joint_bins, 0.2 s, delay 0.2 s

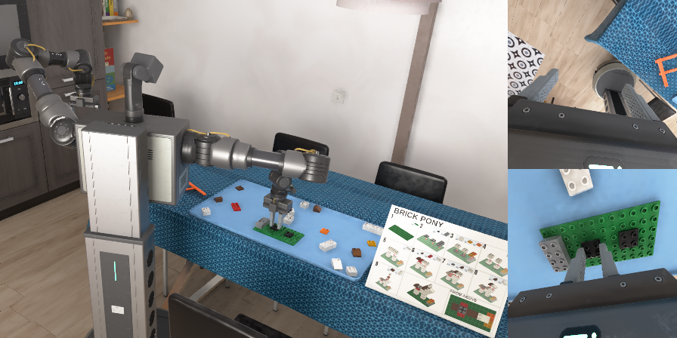R joints 86 100 -106 134 -74 -14 -34, 223 -518 40, 0 0 -100, -41 -91 0, 25. L joints -31 135 39 115 -72 33 147, 444 389 312, 0 0 -100, 0 -100 0, 110. Torso joints 674. Base. Camera -1428 -602 1025, 91 10 -41, 14 -99 7

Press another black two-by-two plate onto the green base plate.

126 127 125 125 133 125 125 31 128 128 128 128 128 128 128 255 128 128 128 128
